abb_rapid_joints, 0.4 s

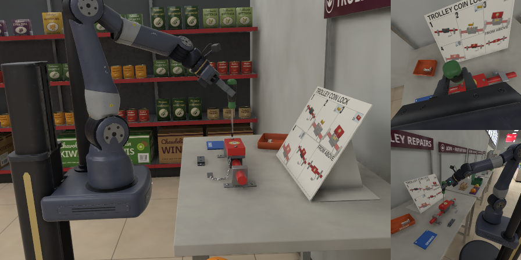R joints -32 -1 108 -41 37 -121, 462 144 269, 74 -1 -67, -2 -100 -1, 33. Torso joints 466. Base. Camera 317 -1100 432, 1 97 -23, 100 -2 -4
MoveAbsJ [-31.7,-0.9,107.8,-41.4,37.5,-121.3], vmax, fine, tool0;
g_MoveTo 32.7;
Set_torso [466.4];
Set_base [0.0,0.0,0.0];

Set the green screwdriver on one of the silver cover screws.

MoveAbsJ [-32.1,0.1,107.7,-41.9,36.8,-120.7], vmax, fine, tool0;
g_MoveTo 1.0;
Set_base [-0.1,0.1,0.0];
